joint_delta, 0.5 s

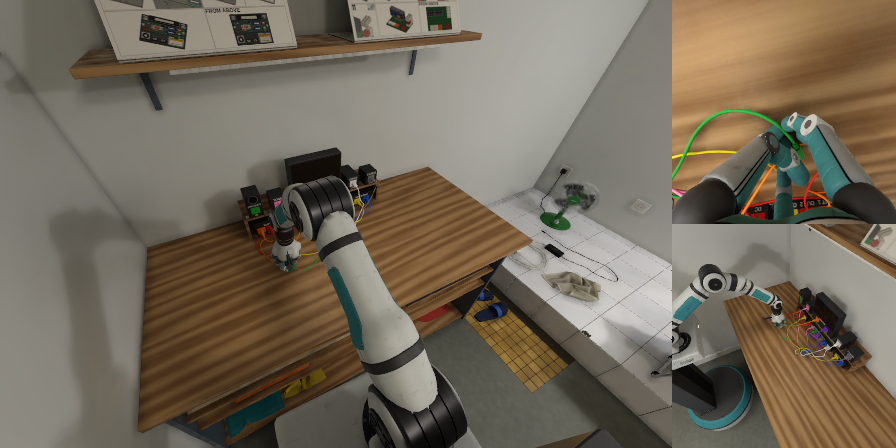R joints -5 52 84 1 41 -23, 679 60 15, 4 2 -100, 89 45 4, 35, tips 0 28 100, 8 -2 146, 14 20 147, -14 20 147, -8 -2 146. Torso joints 683. Base. Camera 19 154 835, 67 -30 -68, -41 -91 0

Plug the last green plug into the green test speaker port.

Rt500500499i505498501m501500500r499500500l496498501 B500500500
